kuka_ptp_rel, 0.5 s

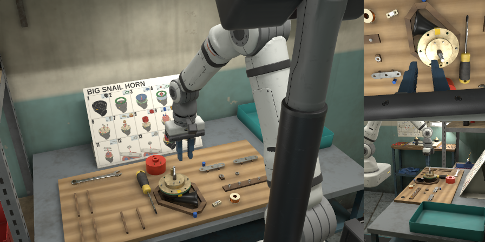R joints -11 20 116 0 44 12, 504 87 1031, -1 0 -100, 2 100 0, 22. Torso joints 565. Base. Camera -400 420 1704, 82 -29 -50, -34 -94 -1

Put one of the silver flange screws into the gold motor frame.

PTP_REL {A1 13.13, A2 4.25, A3 7.01, A4 -0.30, A5 -11.43, A6 -14.85}
